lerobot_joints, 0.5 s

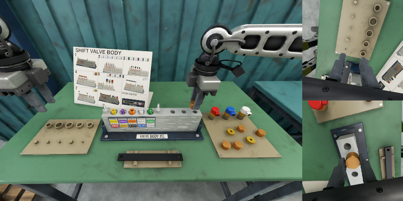R joints 113 50 -107 109 -76 87 -26, 417 -210 165, 0 0 -100, -99 13 0, 28. L joints 120 56 -110 102 -74 91 -54, 436 275 201, 1 0 -100, 99 -12 1, 30. Torso joints 437. Base. Head -8 40. Camera 124 -12 440, 76 -10 -64, -13 -99 0
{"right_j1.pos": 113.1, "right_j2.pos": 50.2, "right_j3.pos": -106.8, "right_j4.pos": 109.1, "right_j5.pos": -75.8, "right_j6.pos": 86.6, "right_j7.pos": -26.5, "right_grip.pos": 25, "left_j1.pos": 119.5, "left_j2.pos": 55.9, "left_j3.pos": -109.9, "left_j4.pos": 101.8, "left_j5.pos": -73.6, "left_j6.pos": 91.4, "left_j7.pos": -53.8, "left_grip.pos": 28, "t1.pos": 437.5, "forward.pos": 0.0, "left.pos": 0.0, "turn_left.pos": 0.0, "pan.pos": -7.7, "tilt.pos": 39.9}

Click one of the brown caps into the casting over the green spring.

{"right_j1.pos": 113.2, "right_j2.pos": 29.9, "right_j3.pos": -103.2, "right_j4.pos": 97.9, "right_j5.pos": -70.4, "right_j6.pos": 86.2, "right_j7.pos": -17.7, "right_grip.pos": 0, "left_j1.pos": 119.6, "left_j2.pos": 55.9, "left_j3.pos": -109.8, "left_j4.pos": 101.8, "left_j5.pos": -73.5, "left_j6.pos": 91.5, "left_j7.pos": -53.8, "left_grip.pos": 28, "t1.pos": 436.7, "forward.pos": 0.0, "left.pos": 0.0, "turn_left.pos": 0.0, "pan.pos": -7.8, "tilt.pos": 39.9}
